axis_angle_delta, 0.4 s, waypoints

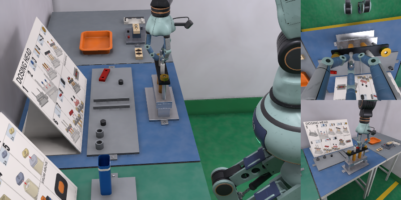R 377 -94 167, -2 1 -100, 56 83 0, 8, tips 0 -12 146, 12 6 146, -10 6 146. Camera 457 1102 811, -3 -82 -56, -100 3 1

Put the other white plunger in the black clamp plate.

position: 0.0 0.0 -0.6; gripper: 1.1; thumb: 0.0 -0.2 0.0; index: 0.2 0.1 0.0; middle: -0.2 0.1 0.0
